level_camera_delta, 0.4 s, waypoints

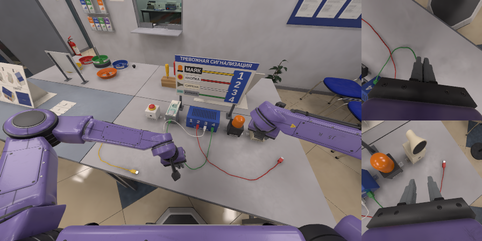R 363 448 311, 46 85 26, 73 -19 -66, 32. L -1 563 217, 30 95 3, -95 30 -10, 7. Base. Head 0 49. Camera 1457, 0 75 66, 100 0 0

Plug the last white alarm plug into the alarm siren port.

R444503508485558489500 L589486539512463458494 B500500500 E500500
